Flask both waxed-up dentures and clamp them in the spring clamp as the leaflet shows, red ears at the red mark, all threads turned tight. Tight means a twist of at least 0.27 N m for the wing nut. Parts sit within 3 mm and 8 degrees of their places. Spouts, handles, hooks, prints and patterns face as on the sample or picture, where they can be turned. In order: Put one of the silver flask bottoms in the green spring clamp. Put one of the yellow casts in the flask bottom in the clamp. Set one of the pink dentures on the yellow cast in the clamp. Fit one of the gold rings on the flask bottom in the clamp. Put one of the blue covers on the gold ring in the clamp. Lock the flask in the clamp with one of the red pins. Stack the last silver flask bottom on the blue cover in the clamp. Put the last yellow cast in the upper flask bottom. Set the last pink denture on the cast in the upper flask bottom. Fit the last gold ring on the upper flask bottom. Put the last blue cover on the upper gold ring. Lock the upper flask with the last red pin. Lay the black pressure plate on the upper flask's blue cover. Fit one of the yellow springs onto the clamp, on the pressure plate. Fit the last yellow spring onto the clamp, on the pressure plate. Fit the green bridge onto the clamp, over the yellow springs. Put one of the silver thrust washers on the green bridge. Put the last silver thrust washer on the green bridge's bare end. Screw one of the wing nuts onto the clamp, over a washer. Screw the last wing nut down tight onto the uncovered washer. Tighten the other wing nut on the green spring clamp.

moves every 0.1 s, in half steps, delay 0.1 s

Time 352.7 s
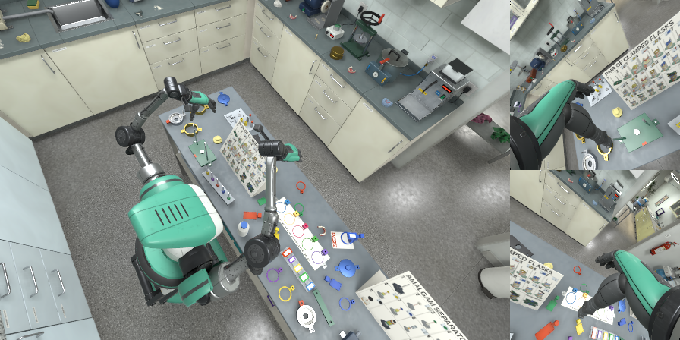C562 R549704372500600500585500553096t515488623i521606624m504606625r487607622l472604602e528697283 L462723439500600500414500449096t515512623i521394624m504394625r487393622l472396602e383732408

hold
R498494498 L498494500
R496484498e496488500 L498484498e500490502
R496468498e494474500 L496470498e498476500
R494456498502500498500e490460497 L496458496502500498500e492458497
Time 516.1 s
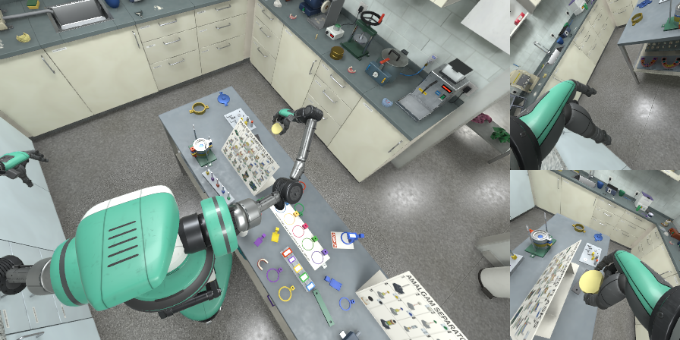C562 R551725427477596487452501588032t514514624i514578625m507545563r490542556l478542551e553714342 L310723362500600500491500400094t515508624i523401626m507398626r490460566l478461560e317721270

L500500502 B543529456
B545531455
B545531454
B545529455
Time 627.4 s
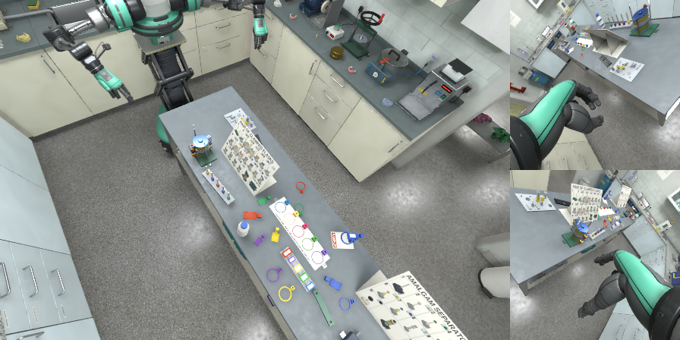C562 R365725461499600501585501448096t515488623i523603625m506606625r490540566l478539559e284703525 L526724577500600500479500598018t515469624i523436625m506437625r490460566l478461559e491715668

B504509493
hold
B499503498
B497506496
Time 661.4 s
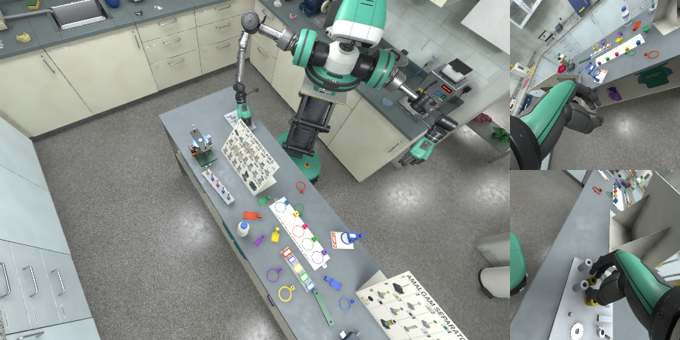C562 R517796490501600501539500408024t515527624i524567625m506566626r490540566l478539559e514686567 L702724393500600500562500578018t515469624i523436625m506437625r490460566l478461559e750715477

Rt500504500i500495500m500494500
Rt500504500m500494500
Rt500504500i500495500m500494500
Rt500499500i500495500m500499499
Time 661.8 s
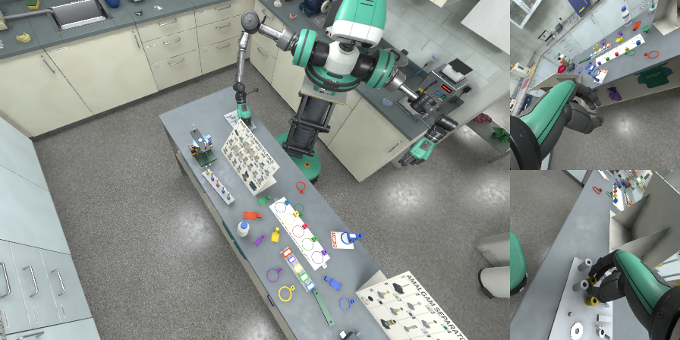C562 R517796490501600501539500408012t515532625i524561625m506558626r490540566l478539559e514686567 L702724393500600500562500578018t515469624i523436625m506437625r490460566l478461559e750715477

Rt500505498i500498499m500497498r500500499
Rt501513496i499497498m500495497r500500497l501501498
Rt501517495i499496498m500493497
Rt501512496m500494497r500500497l501500497
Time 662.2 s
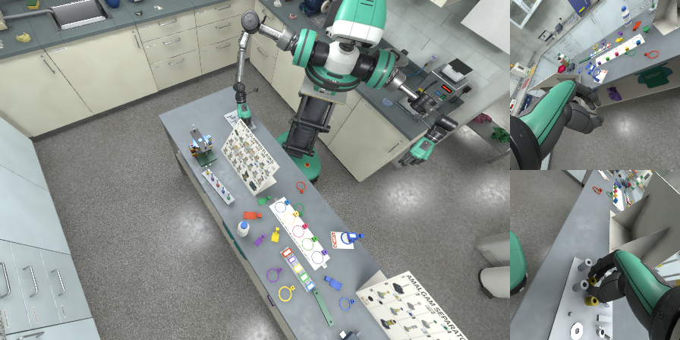C562 R517796490501600501539500408010t516534624i524560625m506557625r490540565l479540558e514686567 L702724393500600500562500578018t515469624i523436625m506437625r490460566l478461559e750715477

Ri499494498r500500497l500500498
Ri498493498r500500497l500500498
Rr500500497l500500498
Rt501512497r500500497l500501498
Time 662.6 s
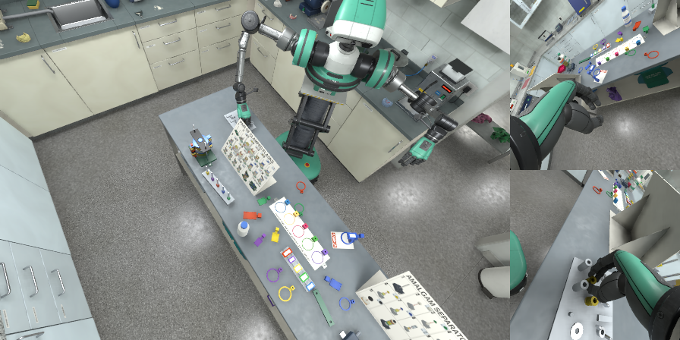C562 R517796490501600501539500408009t516534624i524560625m507557625r490540561l479540556e514686567 L702724393500600500562500578018t515469624i523436625m506437625r490460566l478461559e750715477

R500490500l500501498
R498472498t501513496r500501497l500501498
R485448491500504500500m499494498l500501498
R467428478500508500500i499492497l500501498
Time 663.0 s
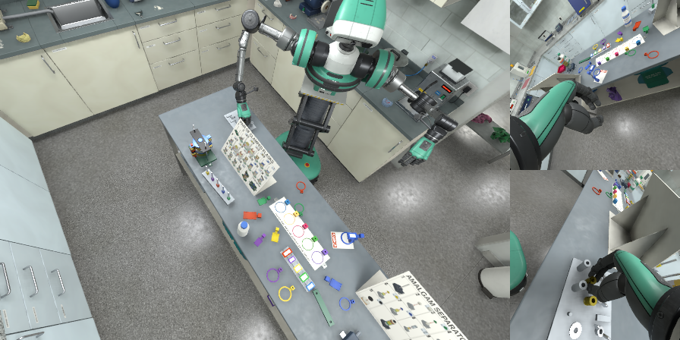C562 R517792490501600501538500408009t516534624i523560625m507557625r490541558l479541553e515683569 L702724393500600500562500578018t515469624i523436625m506437625r490460566l478461559e750715477

R440426462500512500500t500513495r499501499
R415438448500518500500t500514495
R402450440500524500500r499502499
R396454435500530500500t501514496i498491497
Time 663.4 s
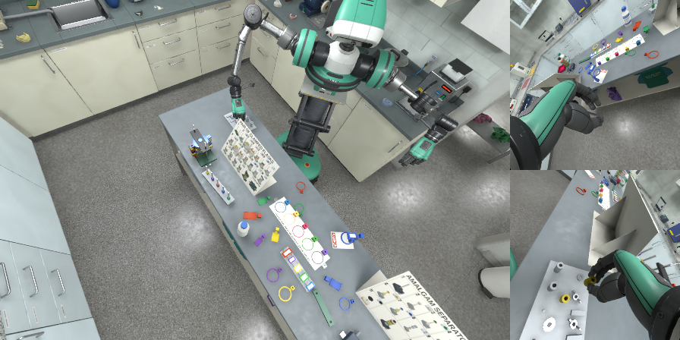C562 R503778482501600501528501404008t515535624i524560625m506556625r490542556l478542551e514681567 L702724393500600500562500578018t515469624i523436625m506437625r490460566l478461559e750715477

R398452435500538500500t502515495m500494497
R400444437500550500500
R406436440498558500500
R410428442498562502500e490500465
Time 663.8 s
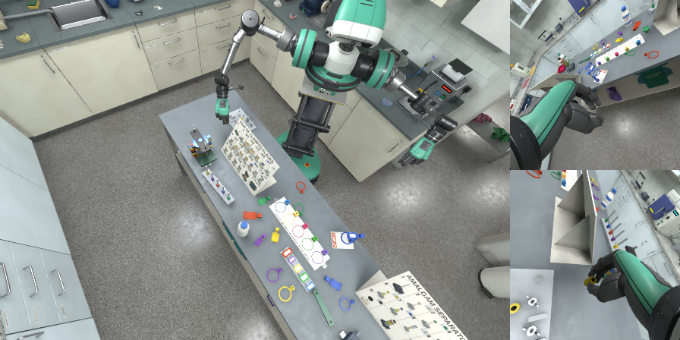C562 R482768468502600502498502400008t515535624i523560625m506556625r490543556l478542551e511684560 L701724393500600500562500578018t515469624i523436625m506437625r490460566l478461559e750715477

R415430446500556502500e490510465
R425434451500548502500e488540471
R433440458498542502500
R428440465498540502500e493650457 Le500500500
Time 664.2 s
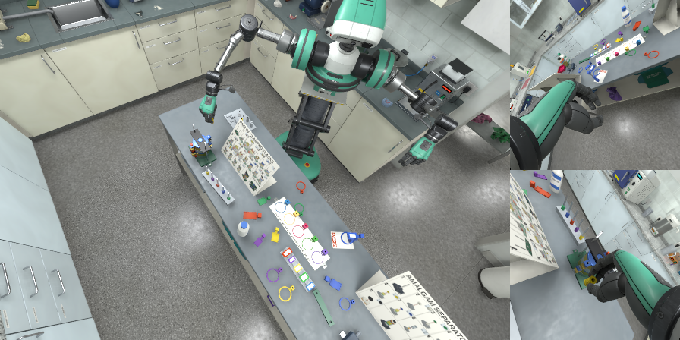C562 R465754458502600501461502408008t515535624i523560625m506556625r490543556l478542551e509694554 L702724393500600500562500578018t515469624i523436625m506437625r490460566l478461559e750715477

R426444471500542500500e501648422
R433446456500540500500e507606388
R439464454502538500500
R454486463502528502500
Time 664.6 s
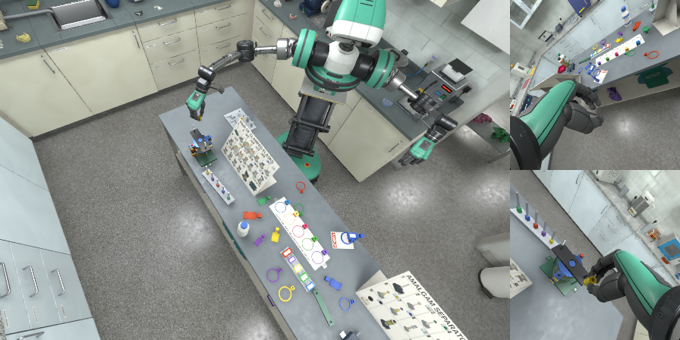C562 R452745453503600499439501421008t515535624i523560625m506556625r490543556l478542551e509714542 L701724393500600499562500578018t515469624i523436625m506437625r490460566l478461559e750715477

R475504480500516504500
R492512493500506504500
R498508500
R500502500
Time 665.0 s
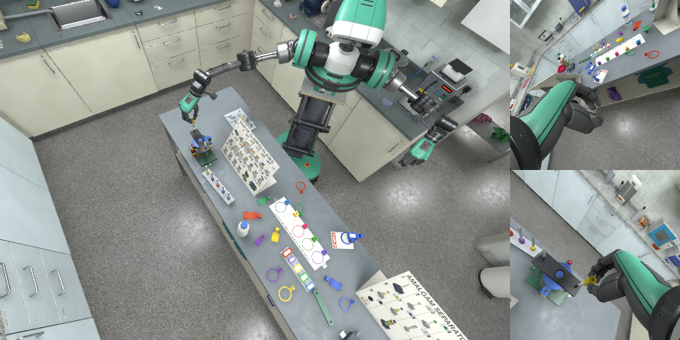C562 R446745447503600500429502430008t515535624i523560625m506556625r490543556l478542551e511716531 L702724393500600500562500578018t515469624i523436625m506437625r490460566l478461559e750715477

hold
Rt501515495i499490496m500495498
hold
R500498500
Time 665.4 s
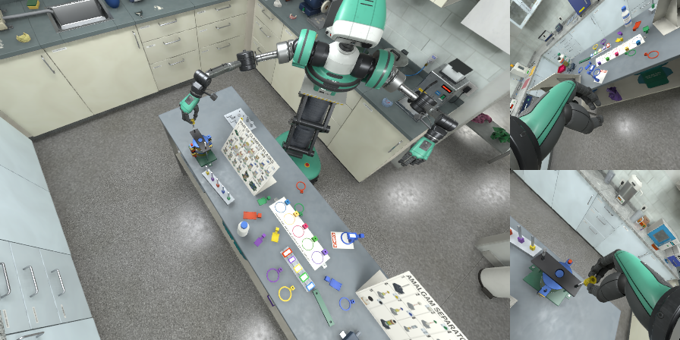C562 R446745447502600500429501430008t515535624i524560625m506556625r490543556l478542551e511716531 L702724393500600500562500578018t515469624i523436625m506437625r490460566l478461559e750715477

R500500500
R500506498496500502500
R500510498494500502500
R500512500494500500500
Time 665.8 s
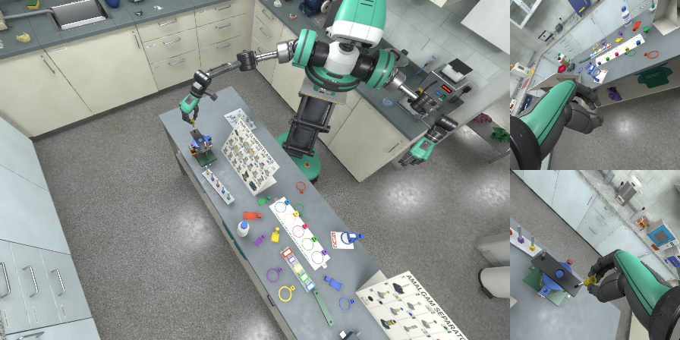C562 R446746447501600498429500430008t515535624i524560625m506556625r490543556l478542551e511717532 L702724393500600500562500578018t515469624i523436625m506437625r490460566l478461559e750715477

R500510500
R500512500
R500510500
R500512500
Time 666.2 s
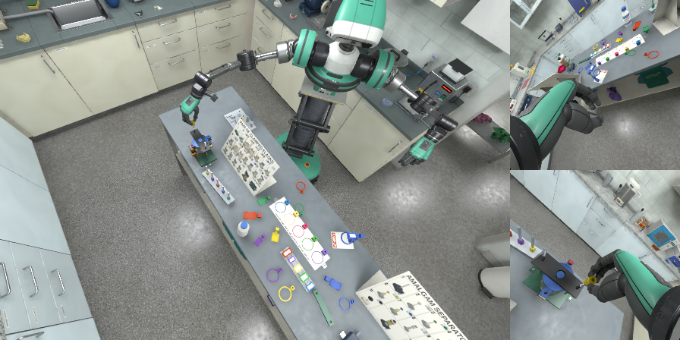C562 R446748447502600496429499430008t515535624i524560625m506556625r490543556l478542551e511717533 L702724393500600500562500578018t515469624i523436625m506437625r490460566l478461559e750715477

R500512500
R500514500
R500512500
R500512500t503515495
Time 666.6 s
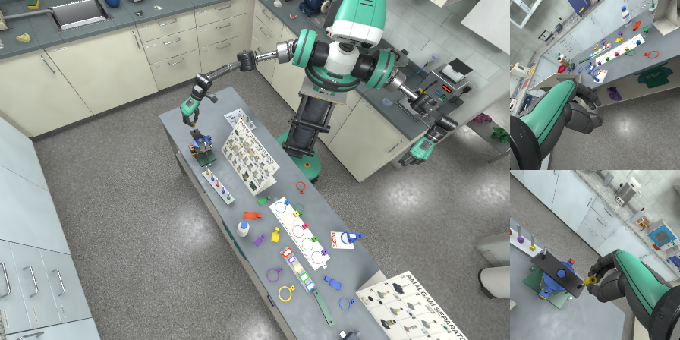C562 R446751447502600496429499430007t515535624i524560625m506556625r490543556l478542551e511718533 L702724393500600500562500578018t515469624i523436625m506437625r490460566l478461559e750715477

R502510500
R502510500
R500512500
R500512500
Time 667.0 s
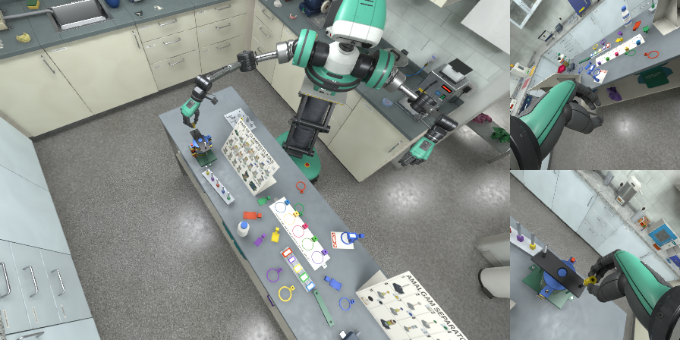C562 R446753447502600496429498430008t515535624i525560625m506556625r490543556l478542551e511719534 L702724393500600500562500578018t515469624i523436625m506437625r490460566l478461559e750715477

R500512500
R500510500
R500512500
R500512500
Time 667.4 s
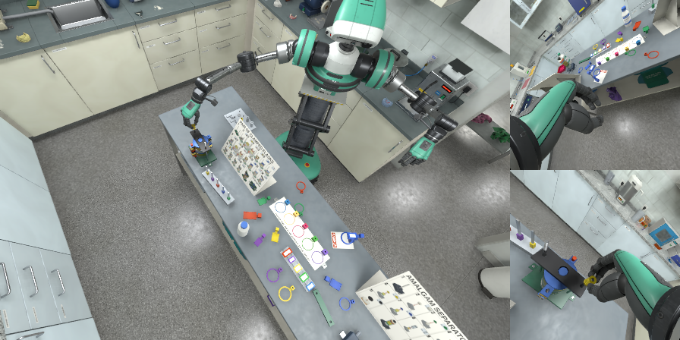C562 R446756447502600496429499430007t515535624i525560625m506556625r490543556l478542551e511719534 L702724393500600500562500578018t515469624i523436625m506437625r490460566l478461559e750715477

R500512500
R500512500
R500500500t503515495i497489496m500496498
hold
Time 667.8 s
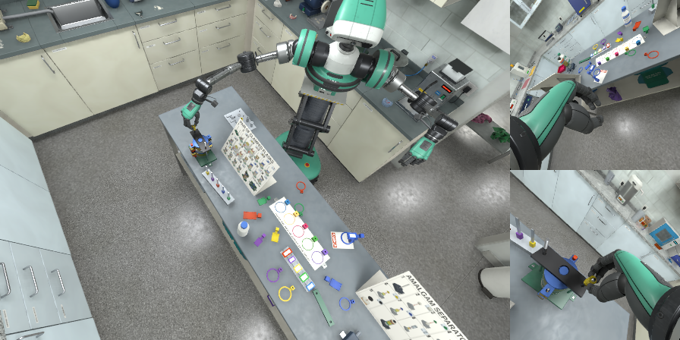C562 R446757447501600496429498430007t515535624i525560625m506555625r490543556l478542551e511720534 L702724393500600500562500578018t515469624i523436625m506437625r490460566l478461559e750715477

hold
hold
hold
hold
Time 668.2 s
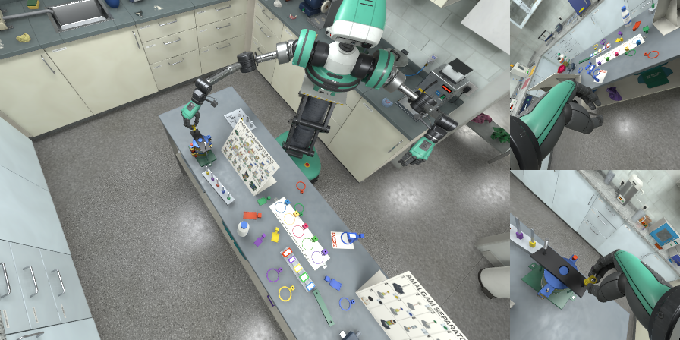C562 R446757447502600496429499430007t516535624i524560625m506555625r490543556l478542551e511720534 L702724393500600500562500578018t515469624i523436625m506437625r490460566l478461559e750715477

hold
R502500502498500500500
Rt502515495m500497499
R504500504
hold
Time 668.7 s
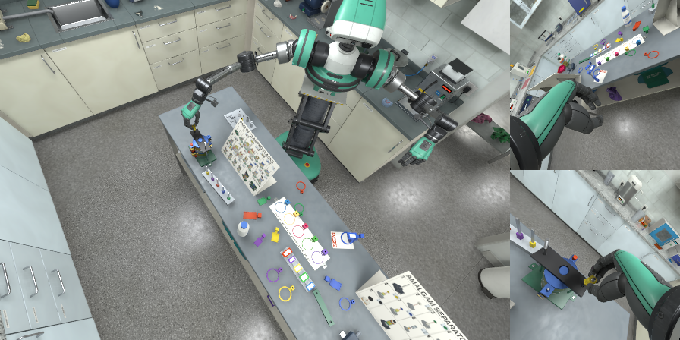C562 R446757447502600495429498430007t516535624i524560625m506555625r490543556l478542551e511720535 L702724393500600500562500578018t515469624i523436625m506437625r490460566l478461559e750715477

R502502502
R500502502
R498502502
R498502500
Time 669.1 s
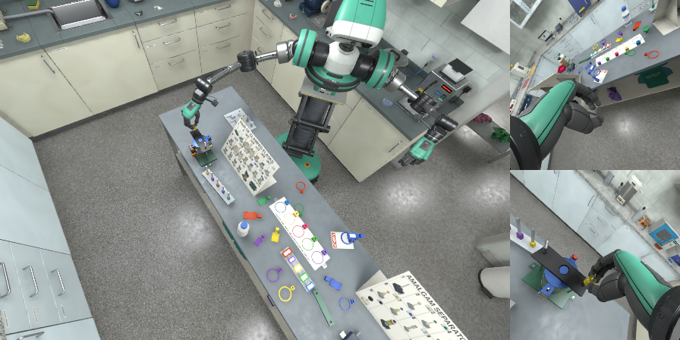C562 R446757448502600495429498430007t516536624i524561625m506556625r490543556l478542551e511720535 L702724393500600500562500578018t515469624i523436625m506437625r490460566l478461559e750715477

R498502498
R500502496
R502502498
R504502500
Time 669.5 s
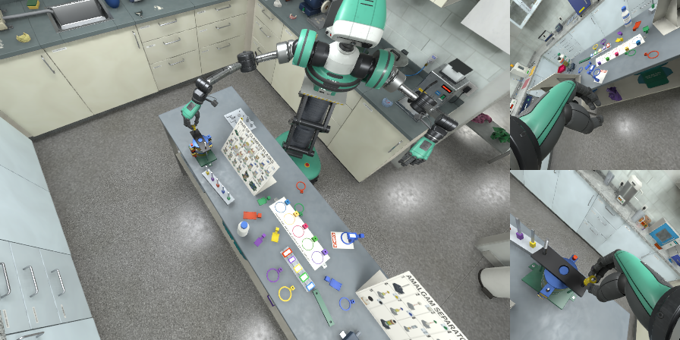C562 R446757447502600495429498430007t516536624i524561625m506556625r490543556l478542551e511720535 L702724393500600500562500578018t515469624i523436625m506437625r490460566l478461559e750715477

hold
R504504502
R502506502
R500512500500498500500
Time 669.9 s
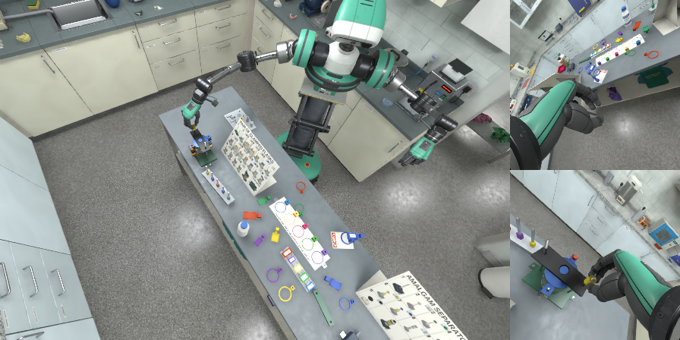C562 R446757448501600495429498430007t516536624i524561625m506556625r490543556l478542551e511720535 L702724393500600500562500578018t515469624i523436625m506437625r490460566l478461559e750715477

R500516500t501513495i498487495
R500520500500500500500
R500500500
hold
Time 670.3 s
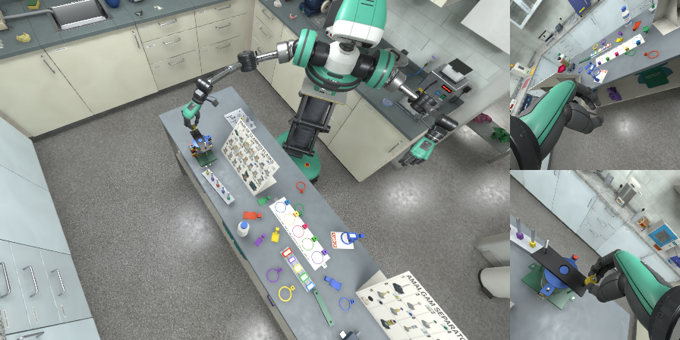C562 R446758448501600494429496430007t516536623i524560625m506555625r490543556l478542551e511720535 L702724393500600500562500578018t515469624i523436625m506437625r490460566l478461559e750715477

hold
hold
hold
hold
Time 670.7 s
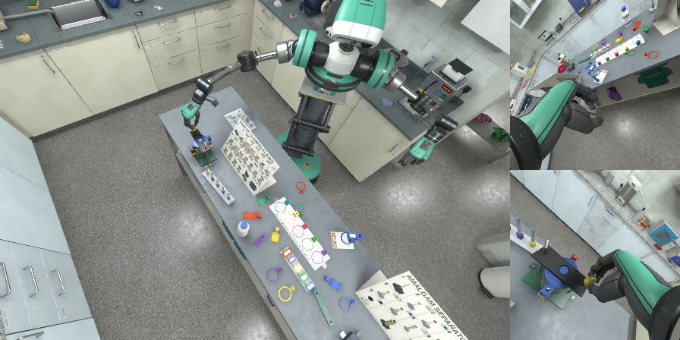C562 R446757448501600495429497430007t515536623i525560625m506556625r490543556l478542551e511720536 L702724393500600500562500578018t515469624i523436625m506437625r490460566l478461559e750715477

R500498500
R500494500
hold
hold
hold
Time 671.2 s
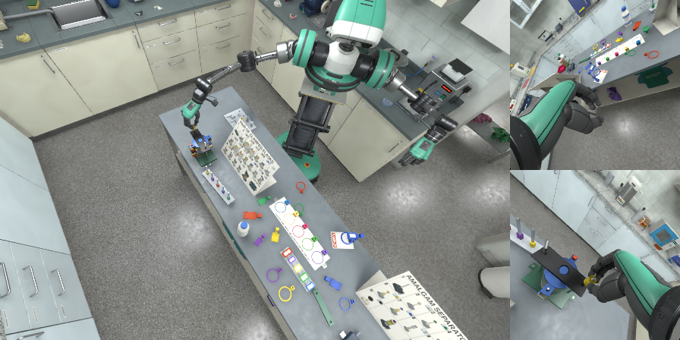C562 R446757448501600495429497430007t515536623i524560625m506556625r490543556l478542551e511720535 L702724393500600500562500578018t515469624i523436625m506437625r490460566l478461559e750715477

hold
R500496500
R502496500
R502496500
Rt503514496
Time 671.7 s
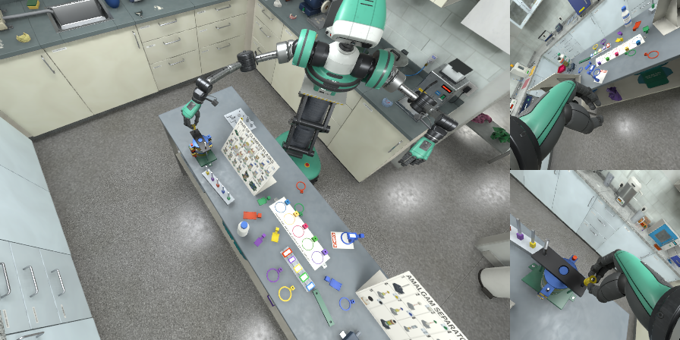C562 R446757448501600495429497430007t515536623i524560625m506556625r490543556l478542551e511720535 L702724393500600500562500578018t515469624i523436625m506437625r490460566l478461559e750715477

hold
hold
R500502500
R500506500502500500500
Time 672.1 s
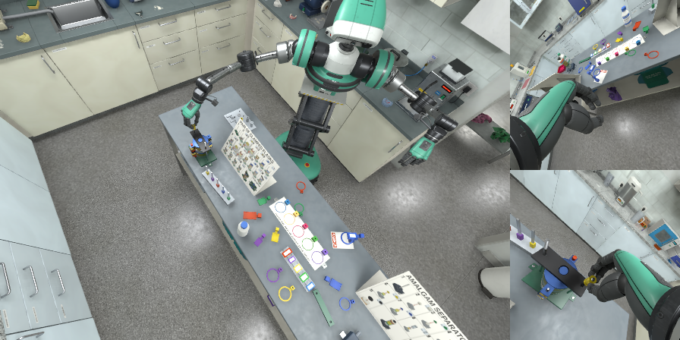C562 R446757447501600495429497430007t515535624i524560625m506556625r490543556l478542551e511720535 L702724393500600500562500578018t515469624i523436625m506437625r490460566l478461559e750715477

R500510500
R500512500
R500514500502500500500
R500498500
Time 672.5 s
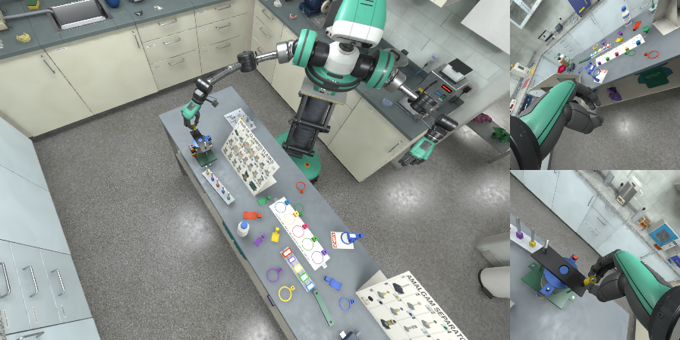C562 R446758447501600495429497430007t515535624i524560625m506555625r490543556l478542551e511720535 L702724393500600500562500578018t515469624i523436625m506437625r490460566l478461559e750715477

R500494500500500500500
hold
hold
R500496500
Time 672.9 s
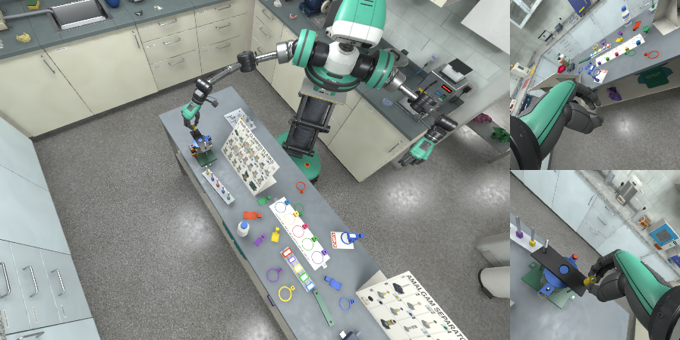C562 R446758447501600496429498430007t515535624i524560625m506555625r490543556l478542551e511720535 L701724393500600500562500578018t515469624i523436625m506437625r490460566l478461559e750715477

hold
R500498500502500500500t503509497i497491497m500499500
R500500500504500502500
R502500502
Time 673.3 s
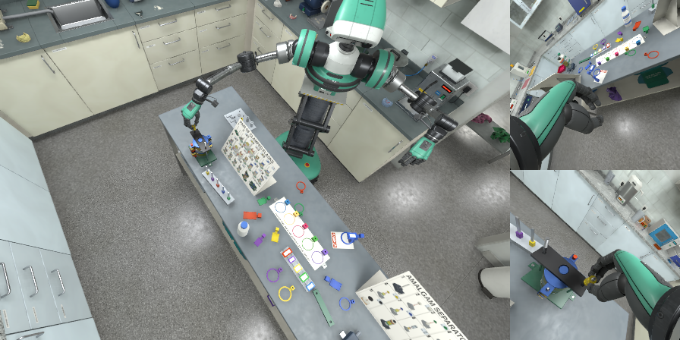C562 R446757447501600497429498430008t516535624i524561625m506556625r490543556l478542551e511720535 L702724393500600500562500578018t515469624i523436625m506437625r490460566l478461559e750715477

R504500502
R504500504
R500500504t501510497i499489496
R498500502t501512496i498488496m500498499
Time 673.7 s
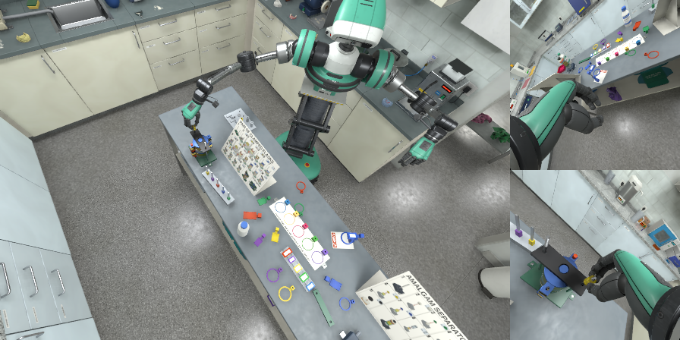C562 R446758448500600497429498430008t517536624i523561625m506556626r490543556l478542551e511720535 L701724393500600500562500578018t515469624i523436625m506437625r490460566l478461559e750715477

R496500500t501513495i498487495m500497498
R496500498t501508498i498490497m500499500
R500500496
R502500496
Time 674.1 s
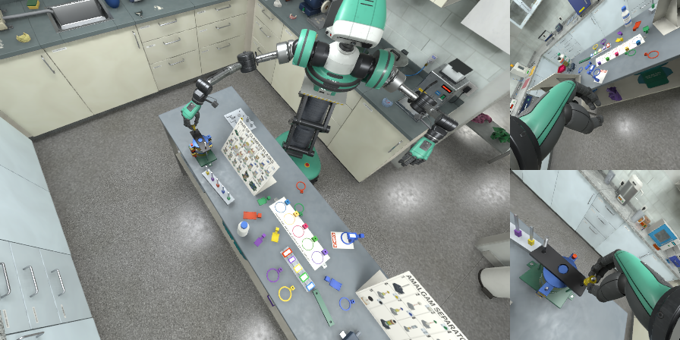C562 R445758447500600498429498430008t516535624i524560625m506555626r490543556l478542551e512720534 L702724393500600500562500578018t515469624i523436625m506437625r490460566l478461559e750715477

R506500496t502510497m500500499
R506500500
R506498504
R504500504t502511496i498490496m500498499
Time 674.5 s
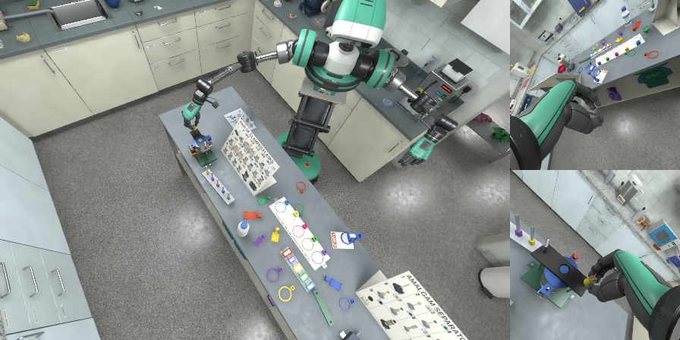C562 R446758447500600498429498430008t515536624i524561625m506557625r490543556l478542551e511720535 L701724393500600500562500578018t515469624i523436625m506437625r490460566l478461559e750715477

R500506502t502512496i498488496m500496499
R498508500t503513496i498487495m500495498
R498512500
R500512500t502509497i498489496m500499499
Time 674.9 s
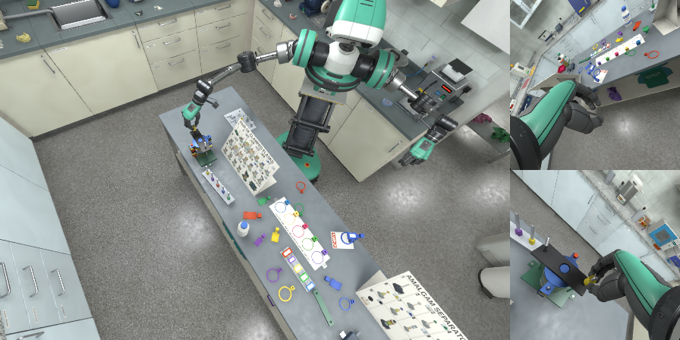C562 R446759447500600498429498430007t515536624i524561625m506555625r490543556l478542551e512721535 L702724393500600500562500578018t515469624i523436625m506437625r490460566l478461559e750715477

R500512500t502508497i498490497
R500512500
R500512500m500499500
R500510500
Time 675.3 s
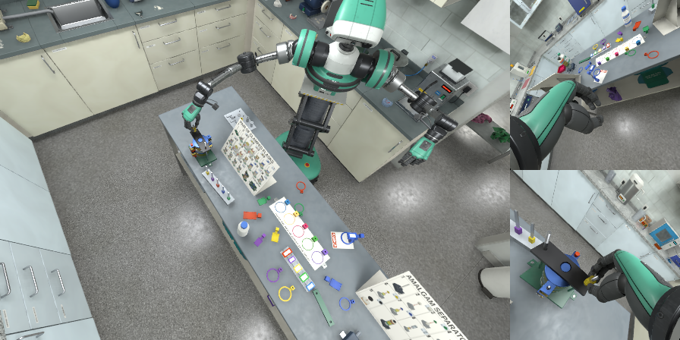C562 R446762447500600498429498430008t515535624i524560625m506556625r490543556l478542551e512722534 L702724393500600500562500578018t515469624i523436625m506437625r490460566l478461559e750715477

R500510502
R500508502
hold
hold
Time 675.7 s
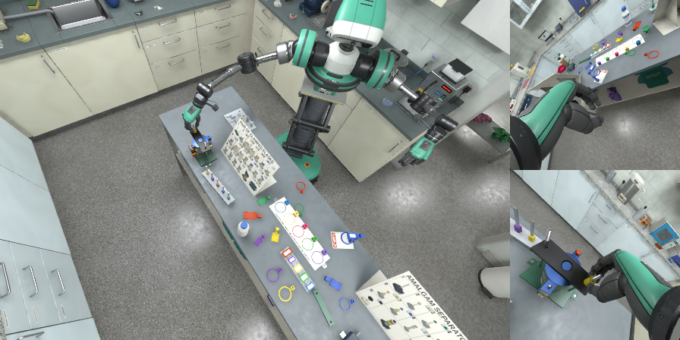C562 R446764447500600498429498430008t515535624i524560625m506556625r490543556l478542551e512722535 L702724393500600500562500578018t515469624i523436625m506437625r490460566l478461559e750715477

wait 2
R500500500
hold
R502502502
hold
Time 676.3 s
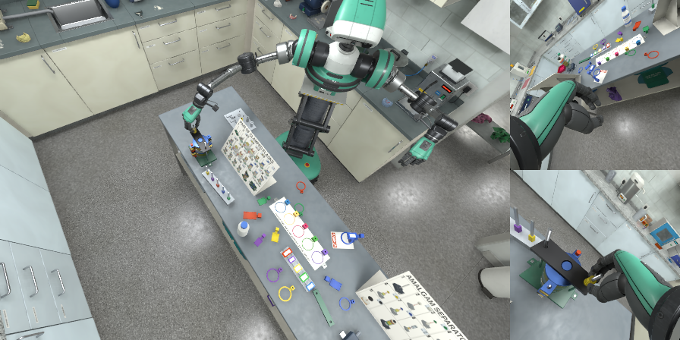C562 R446764447500600498429498430008t515535624i524560625m506556625r490543556l478542551e512722534 L702724393500600500562500578018t515469624i523436625m506437625r490460566l478461559e750715477

hold
Rt502510497
Rt501505499i499495499
Rt500499500i500501500m500501500
hold
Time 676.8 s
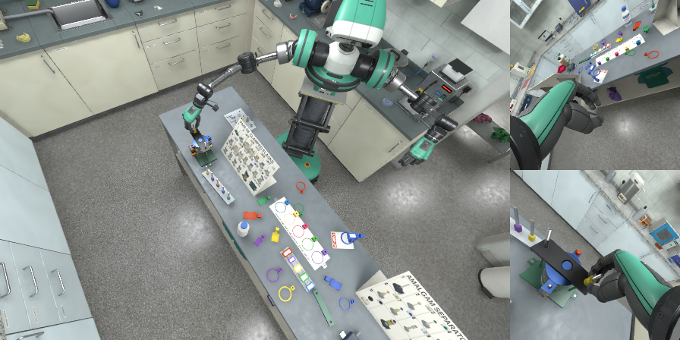C562 R446764448500600498429498430008t515535624i524561626m506556625r490543556l478542551e512722535 L702724393500600500562500578018t515469624i523436625m506437625r490460566l478461559e750715477

Rt500498500i500501500m500502500
R500498500t500498500i500501500m500502500
Rt500496500i500503500m500504500
Rt500497500i499504499m500505500
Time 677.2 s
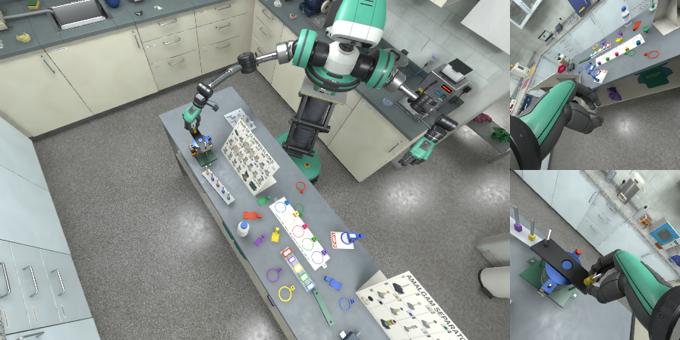C562 R446764448500600498429498430014t515532624i524564626m506559626r490543556l478542551e512722535 L702724393500600500562500578018t515469624i523436625m506437625r490460566l478461559e750715477

hold
Rt500499500i500501500m500505500r500499502l500500503
Rt500498501i500499501r500498506l500499504
Rr500499504l501498506
